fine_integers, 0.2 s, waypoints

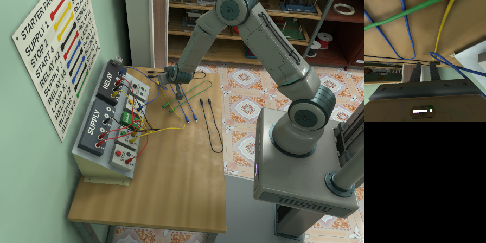R 591 -278 837, 44 -57 -70, 78 62 -1, 21. Base. Camera 366 653 1692, 9 -63 -77, -98 -20 6
59149,-27828,83669,10285,21556,-4514,2119,0,0,0

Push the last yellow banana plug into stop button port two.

60740,-26864,83481,10269,21569,-4511,2119,-25,1,-5
